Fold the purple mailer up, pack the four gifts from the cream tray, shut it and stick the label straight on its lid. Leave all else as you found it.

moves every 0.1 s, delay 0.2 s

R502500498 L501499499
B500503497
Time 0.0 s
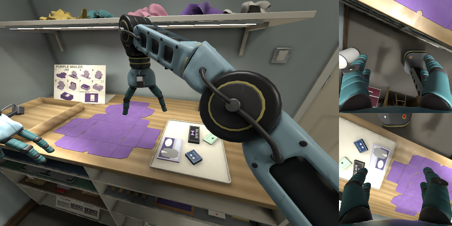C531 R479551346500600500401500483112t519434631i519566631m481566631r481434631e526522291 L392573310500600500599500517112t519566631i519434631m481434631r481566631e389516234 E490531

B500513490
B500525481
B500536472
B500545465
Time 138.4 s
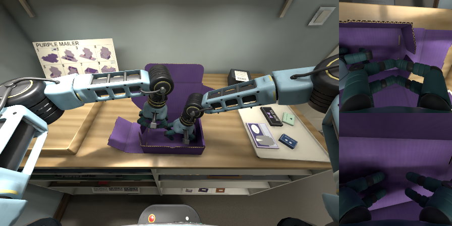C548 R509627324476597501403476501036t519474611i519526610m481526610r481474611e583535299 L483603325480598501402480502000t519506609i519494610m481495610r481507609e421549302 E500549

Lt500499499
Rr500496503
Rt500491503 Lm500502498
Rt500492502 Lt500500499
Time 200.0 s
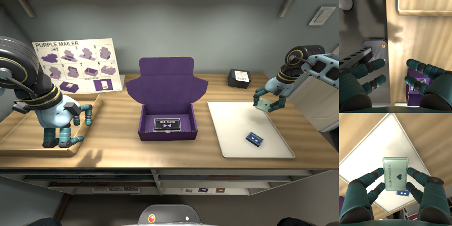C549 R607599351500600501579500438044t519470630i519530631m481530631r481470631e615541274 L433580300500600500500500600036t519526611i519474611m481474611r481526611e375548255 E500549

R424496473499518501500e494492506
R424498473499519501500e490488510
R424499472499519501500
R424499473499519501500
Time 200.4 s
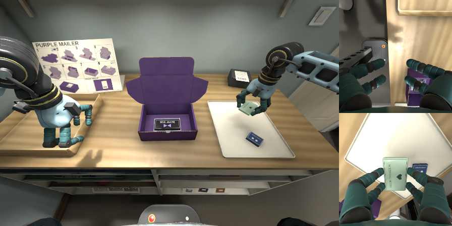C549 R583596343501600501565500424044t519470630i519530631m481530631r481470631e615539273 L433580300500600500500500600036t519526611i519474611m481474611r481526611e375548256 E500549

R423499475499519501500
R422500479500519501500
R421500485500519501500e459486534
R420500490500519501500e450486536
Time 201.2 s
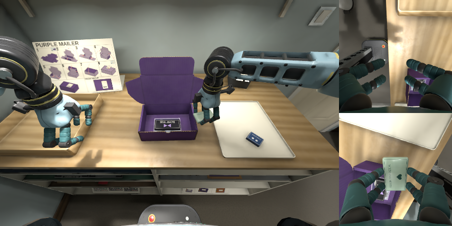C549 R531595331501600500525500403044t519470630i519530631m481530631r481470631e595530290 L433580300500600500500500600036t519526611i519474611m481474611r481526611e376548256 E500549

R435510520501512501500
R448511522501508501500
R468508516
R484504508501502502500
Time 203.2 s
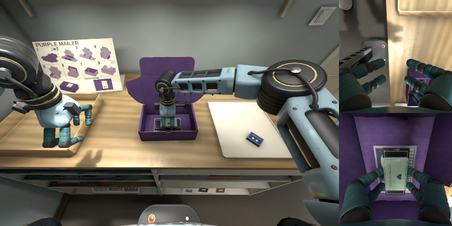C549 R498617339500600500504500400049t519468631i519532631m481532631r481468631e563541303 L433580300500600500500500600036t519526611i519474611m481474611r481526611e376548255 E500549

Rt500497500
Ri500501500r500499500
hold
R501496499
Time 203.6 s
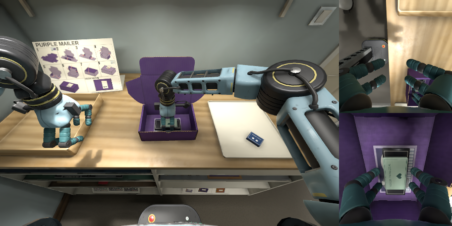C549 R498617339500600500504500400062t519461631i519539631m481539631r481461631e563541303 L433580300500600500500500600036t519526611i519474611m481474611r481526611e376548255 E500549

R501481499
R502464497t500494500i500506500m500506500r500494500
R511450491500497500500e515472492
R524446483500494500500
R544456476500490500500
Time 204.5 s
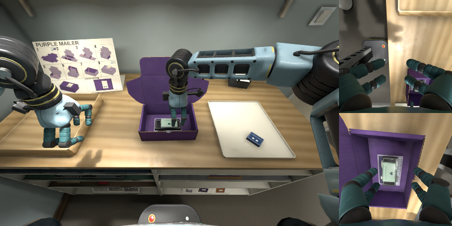C549 R510597333499600502513502401073t519455631i519544631m481544631r481456631e578530298 L433580300500600500500500600036t519526611i519474611m481474611r481526611e376548256 E500549

R582500496499484499500
R582500494499484499500e552511460
R583500492499484499500
R582501488499484499500
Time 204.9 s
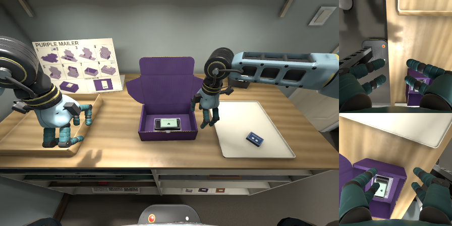C549 R540595330499600501534502406073t519455631i519545631m481545631r481455631e605533283 L433580300500600500500500600036t519526611i519474611m481474611r481526611e376548255 E500549

R582502486499484499500
R581504484499484498500
R581507484499484498500
R579512484500484498500
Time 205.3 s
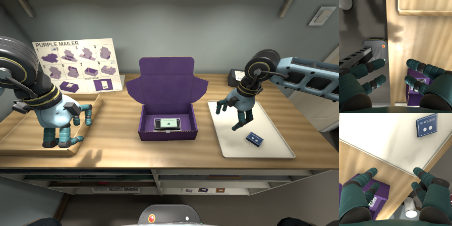C549 R564596328498600501549502413073t519455631i519545631m481545631r481455631e617538271 L433580300500600500500500600036t519526611i519474611m481474611r481526611e376548255 E500549

R573518485500485499500
R552529489500490499500
R530536493
R512529497499498498500
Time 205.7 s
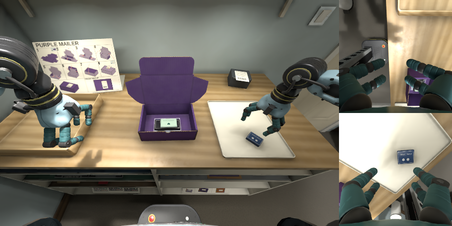C549 R593600323499600501565502424073t519455631i519545631m481545631r481455631e626548252 L433580301500600500500500600036t519526611i519474611m481474611r481526611e375548256 E500549

R503516498
hold
hold
R500500499501500500500
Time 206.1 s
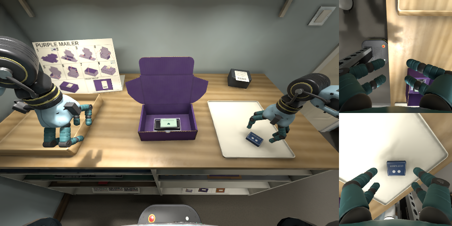C549 R597609321500600500567500426073t519455631i519545631m481545631r481455631e626550251 L433580301500600500500500600036t519526611i519474611m481474611r481526611e375548256 E500549

hold
hold
hold
R500512499
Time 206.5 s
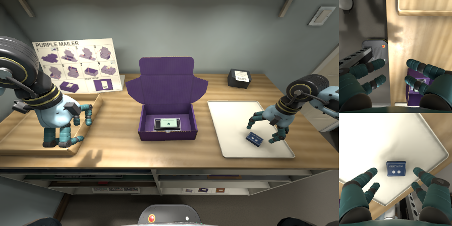C549 R597609322500600500567500426073t519455631i519545631m481545631r481455631e626550251 L433580301500600500500500600036t519526611i519474611m481474611r481526611e375548256 E500549

R499524498
R500529498
R500527498
R500523499500500500500
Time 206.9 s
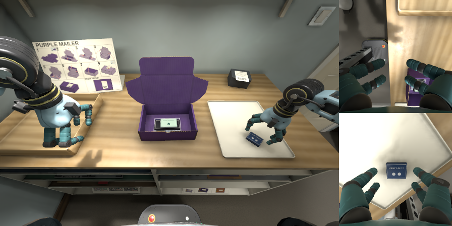C549 R597614322500600500567500426073t519455631i519545631m481545631r481455631e626550251 L433580301500600500500500600036t519526611i519474611m481474611r481526611e376548256 E500549

R499520499
R499514499
hold
hold
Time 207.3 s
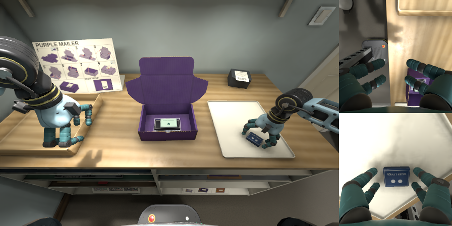C549 R597623321500600500567500426073t519455631i519545631m481545631r481455631e626551252 L433580301500600500500500600036t519526611i519474611m481474611r481526611e375548256 E500549

Rt500507500i500494500m500494500r500506500
Rt500513500i500488500m500488500r500513500
Rt500513500i500488500m500488500
Rt500502500i500497500m500497500r500504500
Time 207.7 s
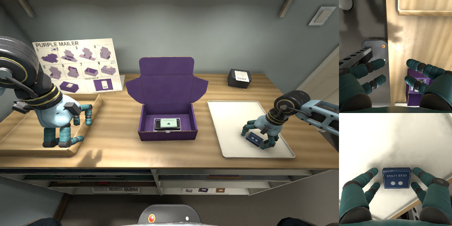C549 R597623321500600500567500426062t519462631i519540631m481540631r481460631e626551252 L433580301500600500500500600036t519526611i519474611m481474611r481526611e375548256 E500549

Rt500506499i500489499m500489499r500510499
Rt500514498i500478496m500478496r500521496
Rt500518496i500472493m500472493r500527493
Rm500474493
hold
Rm500474493
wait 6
R500485499
R500470499
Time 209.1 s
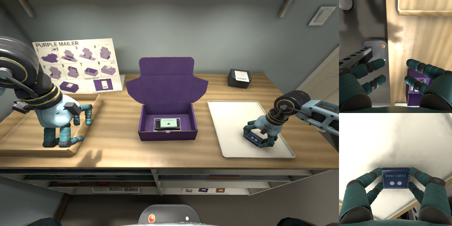C549 R597623321500600500567500426052t519467630i519535631m481535631r481466631e626551252 L433580301500600500500500600036t519526611i519474611m481474611r481526611e375548256 E500549

R500453499
R496443499e499489498
R480442502500504500500e496483510
R461449506499508500500
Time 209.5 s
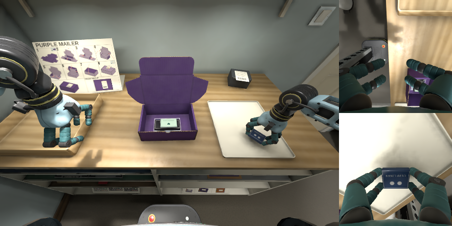C549 R597615321500600500567500426052t519467630i519535631m481535631r481466631e626551251 L433580301500600500500500600036t519526611i519474611m481474611r481526611e375548256 E500549

R442464510499513500500
R429479513499515500500
R421490513500517500500
R418495513500517501500
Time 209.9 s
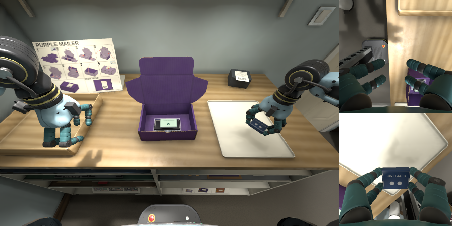C549 R584597324500600500560500420052t519467630i519535631m481535631r481466631e623542260 L433580301500600500500500600036t519526611i519474611m481474611r481526611e375548256 E500549

R417498511500517501500e460476553
R416499509500517501500e454479552
R416500506500518501500e449480548
R416500503500518501500
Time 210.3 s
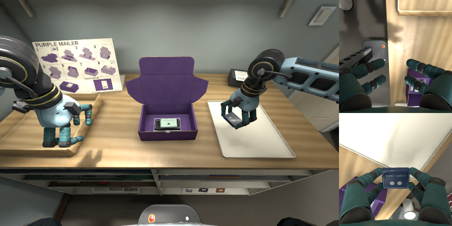C549 R561595328501600500545500411052t519467630i519535631m481535631r481466631e614536274 L433580301500600500500500600036t519526611i519474611m481474611r481526611e376548256 E500549

R416500501501518502500
R417500500501518502500
R418503506501517502500
R422506513500515501500
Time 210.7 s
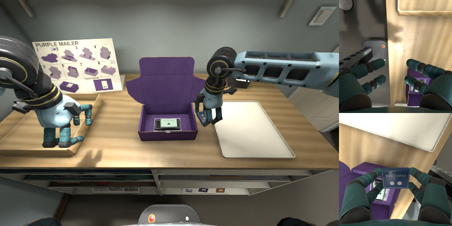C549 R533595330501600500526499403052t519467630i519535631m481535631r481466631e596530289 L433580300500600500500500600036t519526611i519474611m481474611r481526611e376548256 E500549

R432510521500512501500
R446512523501509501500
R466509517
hold
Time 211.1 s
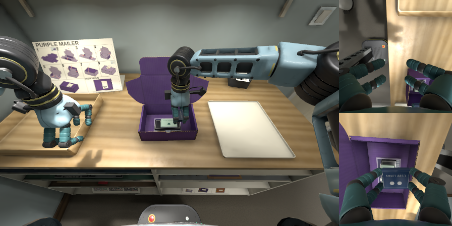C549 R507597334501600499508499400052t519467630i519535631m481535631r481466631e574531299 L433580300500600500500500600036t519526611i519474611m481474611r481526611e376548256 E500549

R495501502
hold
hold
hold
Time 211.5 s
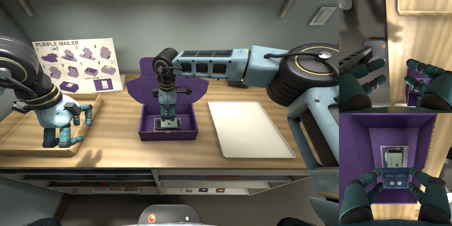C549 R498599339501600500504500400052t519467630i519535631m481535631r481466631e564533301 L433580300500600500500500600036t519526611i519474611m481474611r481526611e376548255 E500549

Lt500502502i500498502m500498502r500502502
Lt500510512i500490512m500490512r500511512
Lt500523519i500475519m500475519r500525519
Lt500531516i500467517m500467517r500533517
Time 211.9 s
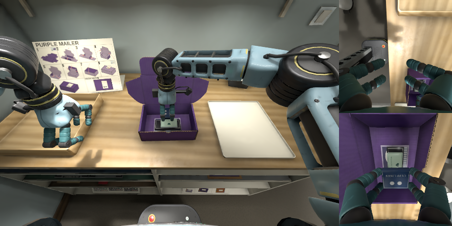C549 R498599339500600500504500400052t519467630i519535631m481535631r481466631e564533301 L433580300500600500500500600037t519527611i519473611m481473611r481527611e376548255 E500549

Lt500525508i500472509m500472509r500528509
Li500484503r500516503
Lt500507500i500492500m500492500r500508500
Lt500504500
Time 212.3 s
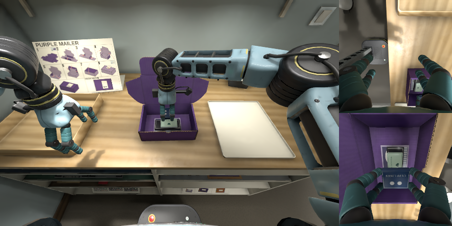C549 R498599339500600500504500400052t519467630i519535631m481535631r481466631e564533301 L433580300500600500500500600100t519559631i519442631m481442631r481558631e376548255 E500549

Li500498500
R501507500 Lt500488500i500513500m500512500r500487500
R501522500 Lt500488500i500513500m500512500
R501531500e497512503 Lt500489500i500511500m500511500r500488500
